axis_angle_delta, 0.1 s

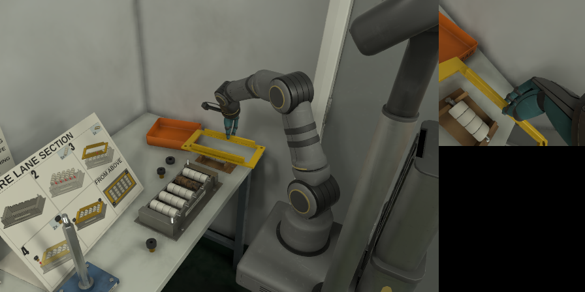R 438 -262 863, -1 19 -98, 6 -98 -19, 2, tips 12 31 104, 20 45 106, 5 46 104. Base. Camera -45 705 1582, 39 -72 -58, -87 -49 3

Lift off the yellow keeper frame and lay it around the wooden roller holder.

position: -0.2 -0.4 -1.9; rotation: 0.15 0.08 -0.99 1.8; gripper: 0.0; thumb: 0.7 4.1 -2.8; index: -0.6 -2.2 -1.3; middle: -0.1 -1.8 -1.1
